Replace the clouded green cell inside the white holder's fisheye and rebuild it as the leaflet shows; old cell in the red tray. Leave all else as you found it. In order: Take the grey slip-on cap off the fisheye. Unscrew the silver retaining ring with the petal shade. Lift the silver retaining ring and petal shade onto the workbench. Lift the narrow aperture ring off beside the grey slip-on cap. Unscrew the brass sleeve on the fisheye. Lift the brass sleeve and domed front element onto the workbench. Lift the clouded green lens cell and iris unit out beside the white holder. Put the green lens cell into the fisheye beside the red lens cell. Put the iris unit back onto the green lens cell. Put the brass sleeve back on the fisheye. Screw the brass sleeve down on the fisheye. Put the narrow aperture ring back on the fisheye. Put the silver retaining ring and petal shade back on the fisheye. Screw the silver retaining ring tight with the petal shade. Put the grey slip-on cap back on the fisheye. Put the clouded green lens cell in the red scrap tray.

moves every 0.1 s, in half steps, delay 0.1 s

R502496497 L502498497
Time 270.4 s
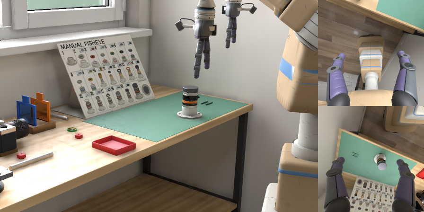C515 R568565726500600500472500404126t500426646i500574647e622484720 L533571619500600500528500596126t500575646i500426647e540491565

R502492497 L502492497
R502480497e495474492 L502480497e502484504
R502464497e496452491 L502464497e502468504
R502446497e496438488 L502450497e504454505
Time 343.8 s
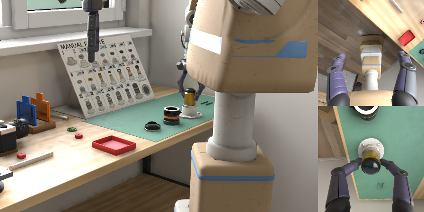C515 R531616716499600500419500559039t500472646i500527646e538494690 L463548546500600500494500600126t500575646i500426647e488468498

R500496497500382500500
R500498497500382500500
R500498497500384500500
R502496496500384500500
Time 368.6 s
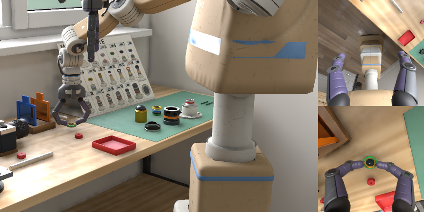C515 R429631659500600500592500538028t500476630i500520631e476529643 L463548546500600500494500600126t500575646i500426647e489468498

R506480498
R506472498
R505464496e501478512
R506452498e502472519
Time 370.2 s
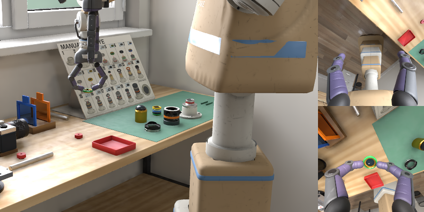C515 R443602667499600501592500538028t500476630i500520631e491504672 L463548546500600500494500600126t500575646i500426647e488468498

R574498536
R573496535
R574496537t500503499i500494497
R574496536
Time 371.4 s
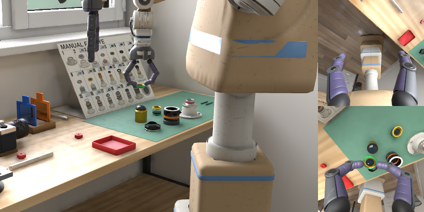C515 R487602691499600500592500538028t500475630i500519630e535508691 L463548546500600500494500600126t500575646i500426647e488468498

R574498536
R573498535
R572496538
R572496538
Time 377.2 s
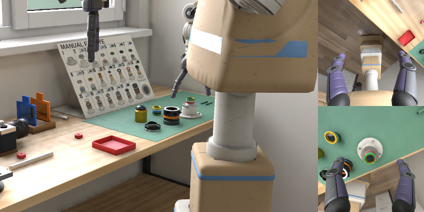C515 R532614716500600500592500538126t500425646i500574647e564510686 L463548546500600500494500600126t500575646i500426647e488468498

R479488496t500510499i500489499e485508507
R462492497t500507499i500490499
R438496495t500506500i500489500 L503498498
R421496496t500506500i500488500
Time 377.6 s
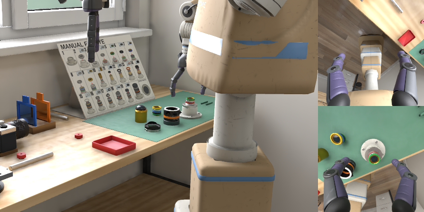C515 R528612716500600500592500538103t500440646i500559646e562510687 L463548546500600500494500600126t500575646i500426647e489468498

R410496494t500506500i500487500
R410498494t500507500i500488500
R424506496t500507500i500488500e411488509
R442514497t500508500i500488500
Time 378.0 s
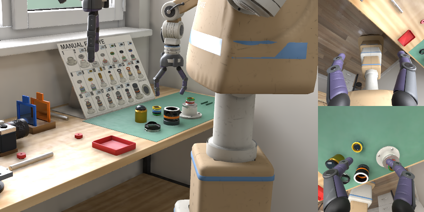C515 R510612715500600500592500538079t500448646i500544646e547510690 L463548546500600500494500600126t500575646i500426647e489468498

R462528497t500508500i500488500
R479538496t500508500i500495500
R492534496t500508500i500496500
R500522497t500511500
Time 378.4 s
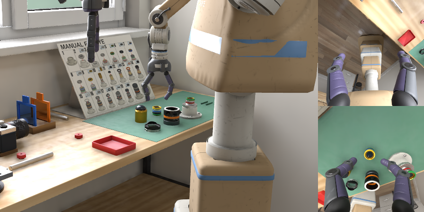C515 R501619715500600500592500538057t500458646i500531647e533509690 L463548546500600500494500600126t500575646i500426647e488468498

R503508498t500501500i500497500
R503500498t500504499i500491498
R503496498498500501500i500499500
Rt500506499i500496499
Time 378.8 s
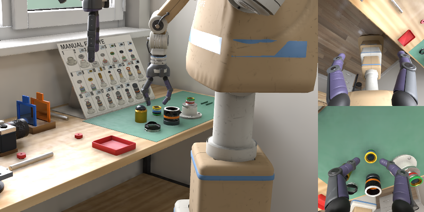C515 R500622715500600500592500538047t500464646i500528646e530510690 L463548546500600500494500600126t500575646i500426647e488468498

Rt500504501i500504501
Rt500501500i500499500
R502502499t500501501i500503501
R500512497502500499500
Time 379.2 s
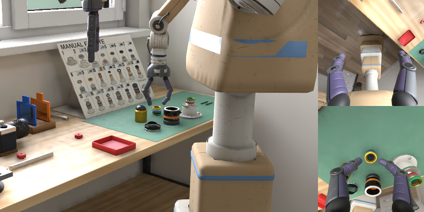C515 R500622715500600499592501538041t500470646i500527646e529510690 L463548546500600500494500600126t500575646i500426647e488468498

R500526497t500501500
R500536497
R500532497
R500520497e484522492
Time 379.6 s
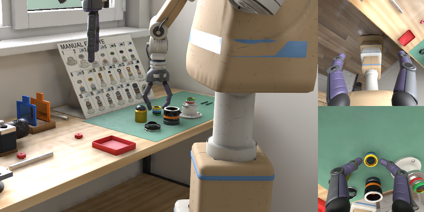C515 R500628715501600500592499538041t500471646i500528647e524512689 L463548546500600500494500600126t500575646i500426647e488468498

R503506498
R506500498501500502500
hold
Rt500505500i500495500
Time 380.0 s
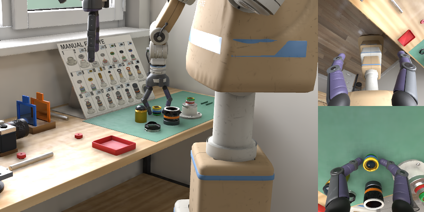C515 R500632715500600500592500538041t500471646i500529647e522515688 L463548546500600500494500600126t500575646i500426647e488468498

hold
Rt500505500i500495500
Rt500505500i500495500
Rt500502500i500496499
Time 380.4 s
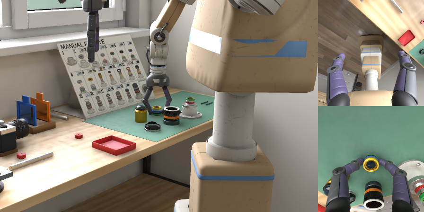C515 R500632715500600500592500538033t500475646i500524647e522515688 L463548546500600500494500600126t500575646i500426647e488468498

Rt500505498i500491497
Rt500508497i500487495
hold
R500496497t500509497i500487496
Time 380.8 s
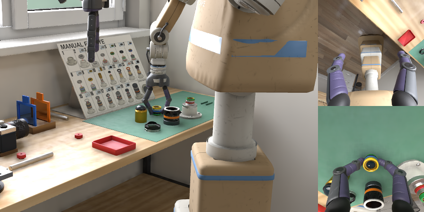C515 R500632715500600500592500538029t500477646i500522646e522515688 L463548546500600500494500600126t500575646i500426647e488468498

Ri500488497
hold
hold
R503490498
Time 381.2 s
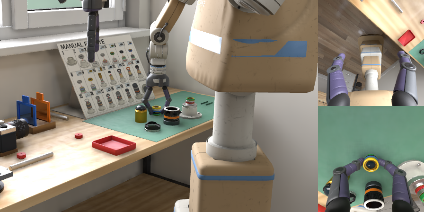C515 R500632715500600500592500538029t500477645i500522646e522515688 L463548546500600500494500600126t500575646i500426647e488468498

R503484498
R502476499
R500468497
R500456497
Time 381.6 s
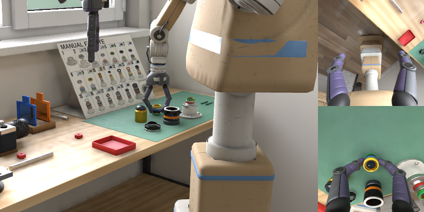C515 R500629715500600500592500538029t500477645i500523646e524513689 L463548546500600500494500600126t500575646i500426647e488468498

R503446498
R506440498
R510440497
R519446498
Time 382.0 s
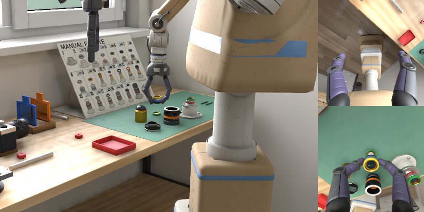C515 R500620715500600500592500538029t500477645i500523646e532509690 L463548546500600500494500600126t500575646i500426647e488468498

R529460498
R539472498e534484501
R552480498
R566488500
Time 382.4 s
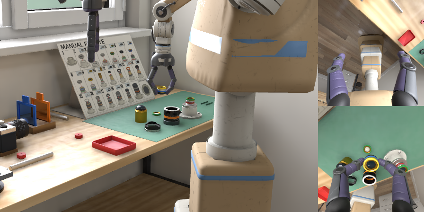C515 R505611715500600500592500538029t500477645i500523646e542506691 L463548546500600500494500600126t500575646i500426647e488468498

R574494501
R578496500
R576496500
R564496498e537494492
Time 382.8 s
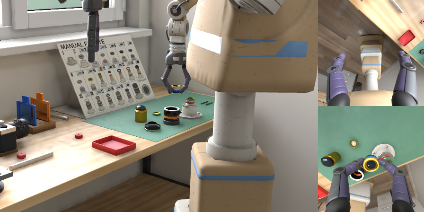C515 R519610715500600500592500538029t500477645i500523646e552503690 L463548546500600500494500600126t500575646i500426647e488468498

R553498500e532498493
R537504499
R527510499
R514512499
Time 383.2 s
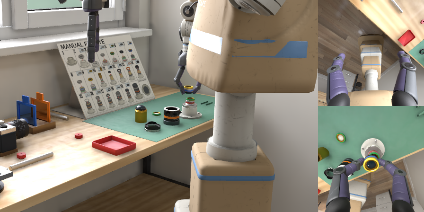C515 R530611715500600500592500539029t500477645i500523646e559501688 L463548546500600500494500600126t500575646i500426647e488468498

R507510499
R502504499
hold
hold
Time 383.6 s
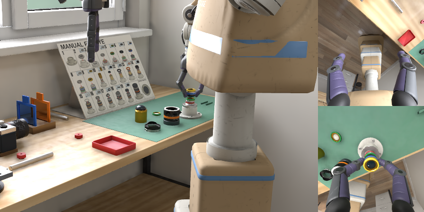C515 R532614716500600500592500538029t500477645i500523646e559502688 L463548546500600500494500600126t500575646i500426647e488468498

hold
R500498497
R500502497
R500506497
R500506497
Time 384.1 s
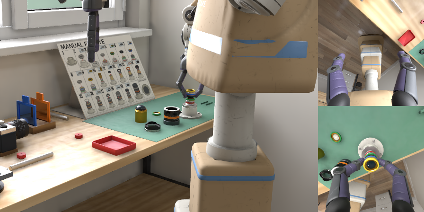C515 R532615716500600500592500538029t500477645i500523646e558503688 L463548546500600500494500600126t500575646i500426647e488468498

R503504498
R503504498t500506498i500490497
Rt500502499i500497499
R500498497t500499500i500501500
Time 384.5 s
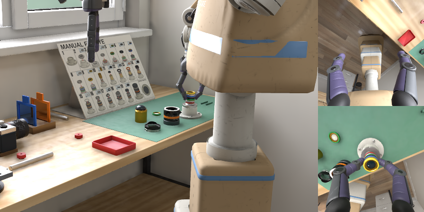C515 R532616716500600500592500538029t500477645i500523646e557503689 L463548546500600500494500600126t500575646i500426647e488468498

Rt500497500i500503500
Rt500495500i500504500
hold
Ri500503500
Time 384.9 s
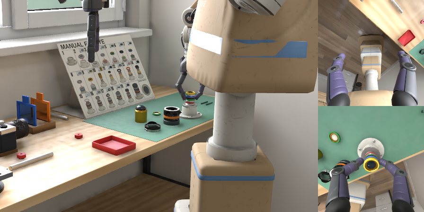C515 R532616715500600500592500538037t500473645i500526647e557503689 L463548546500600500494500600126t500575646i500426647e488468498

hold
Rt500499501
Ri500501500
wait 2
R503488498t500494500i500506500
R503476498500496500500
R502456499500492500500
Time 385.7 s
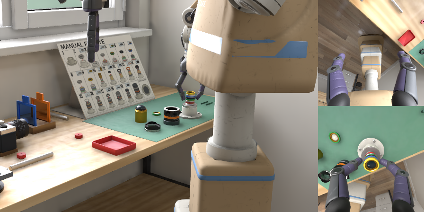C515 R532616715500600500592500538044t500469646i500530647e558503689 L463548546500600500494500600126t500575646i500426647e488468498

R500442497500490500500
R491446492500490500500
R482458486500488500500
R464474480500488500500e490500503
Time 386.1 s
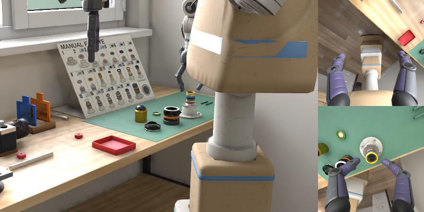C515 R531606715500600500590500544053t500465646i500534647e561498687 L463548546500600500494500600126t500575646i500426647e488468498

R447486470500486500500e473510508
R425494459498484501500e459516512
R412496452500482500500e443518514
R404496448500480500500e434524513
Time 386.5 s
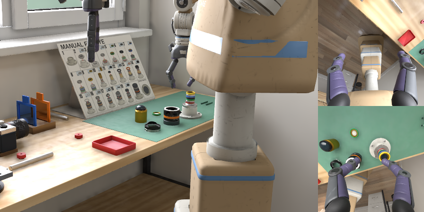C515 R520603710500600500585500553053t500465646i500534647e558498688 L463548546500600500494500600126t500575646i500426647e488468498

R400496446500480500500
R407498448500480500500
R415500455500482500500
R428510459498482501500
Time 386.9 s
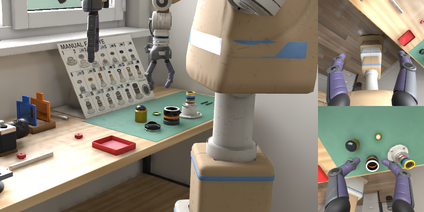C515 R500603699500600500576500564053t500465646i500534647e544503691 L463548546500600500494500600126t500575646i500426647e488468498

R447522470500484500500
R467536480500486500500
R480546488501486502500
R492540493501490502500
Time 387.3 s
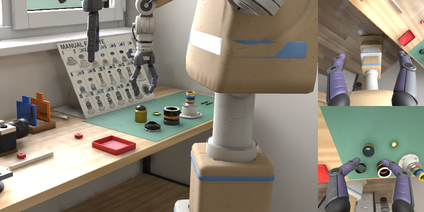C515 R487608693501600500568500573053t500465646i500534647e532507690 L463548546500600500494500600126t500575646i500426647e488468498

R499526496501494502500
hold
R503500498
hold
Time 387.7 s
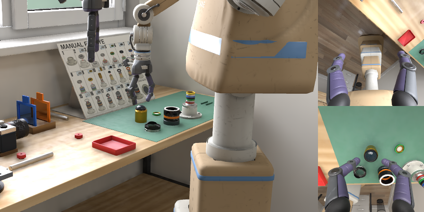C515 R486615692500600500564500577053t500465646i500534647e528509690 L463548546500600500494500600126t500575646i500426647e488468498

hold
R502502499
R502512499
R502526499
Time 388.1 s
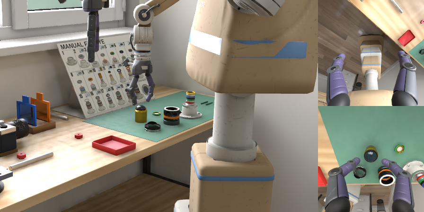C515 R486615692500600500564500576053t500465646i500534647e528509690 L463548546500600500494500600126t500575646i500426647e488468498

R502536499
R502542499
R502542499
R502530499
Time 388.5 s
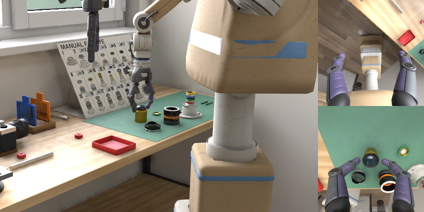C515 R486623693500600500565500576053t500465646i500534647e524512689 L463548546500600500494500600126t500575646i500426647e488468498

R503518498
R503506498
hold
hold
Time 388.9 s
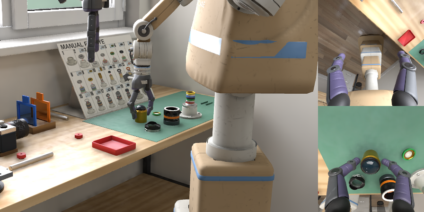C515 R486628692500600500565500576053t500465646i500534647e521515688 L463548546500600500494500600126t500575646i500426647e488468498

Rt500506500i500494500
Rt500503500i500496500
Rt500512497i500483496
Rt500506500i500495500
Rt500501500i500500501
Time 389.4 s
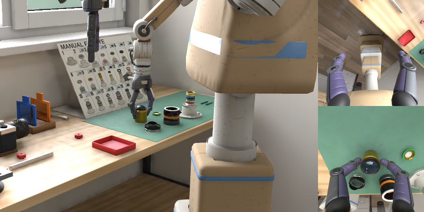C515 R486628693500600500565500576041t500470646i500528646e522515688 L463548546500600500494500600126t500575646i500426647e488468498

Rt500511497i500484496
Rt500521492i500468487
Rt500528489i500460481
hold
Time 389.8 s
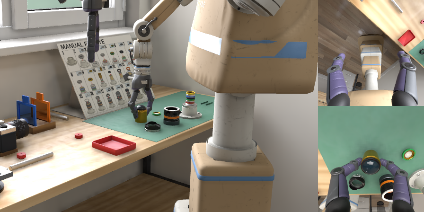C515 R486628693500600500565500576038t500472645i500527646e522515688 L463548546500600500494500600126t500575646i500426647e488468498

Rt500528489i500460481
hold
hold
R502488499
R502478499
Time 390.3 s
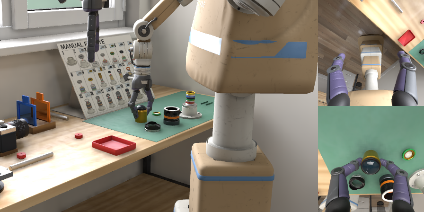C515 R486628693500600500565500576037t500473645i500526646e522515688 L463548546500600500494500600126t500575646i500426647e488468498

R503460498
R503444498
R502424499
R504412499
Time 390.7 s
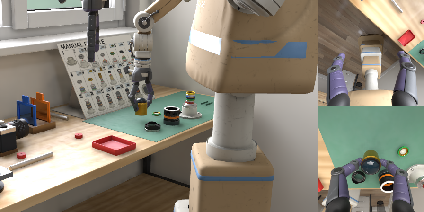C515 R486620693500600500565500576037t500473645i500526646e525512689 L463548546500600500494500600126t500575646i500426647e488468498

R515416503499500498500
R525430509
R537448515
R550460522
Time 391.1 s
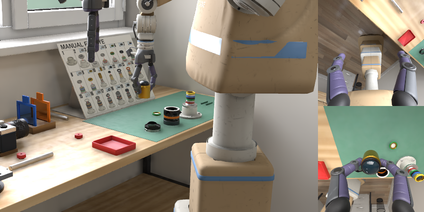C515 R489604694500600500564500576037t500473645i500526646e534506691 L463548546500600500494500600126t500575646i500426647e488468498

R567476531e557486502
R582486538e560488496
R590494541e564486494
R593496545e561482491
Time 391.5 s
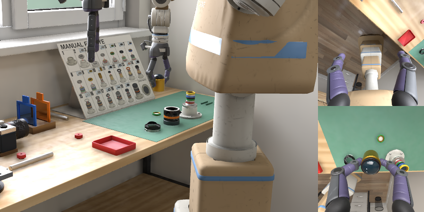C515 R503600701500600500564500576037t500473645i500526646e546502691 L463548546500600500494500600126t500575646i500426647e488468498

R593496545e557484489
R591496543
R583496539
R570496532
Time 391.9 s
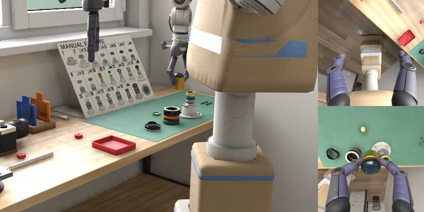C515 R522600711500600500564500576037t500473645i500526646e559498688 L463548546500600500494500600126t500575646i500426647e488468498

R551500524
R534506514
R521510507
R510512503
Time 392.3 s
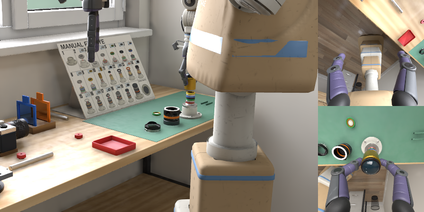C515 R531602715500600500564500576037t500473645i500526646e563496687 L463548546500600500494500600126t500575646i500426647e488468498

hold
hold
R502496496
hold
